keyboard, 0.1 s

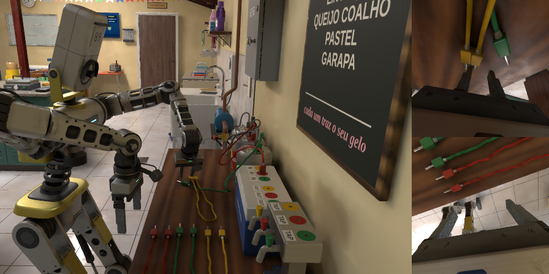R -194 451 755, 0 100 0, -11 0 -99, 110. L -70 530 1234, -11 89 45, -97 0 -24, 35. Base. Camera 553, 1 28 96, 100 -2 0

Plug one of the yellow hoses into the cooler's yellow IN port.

L> d5 f1
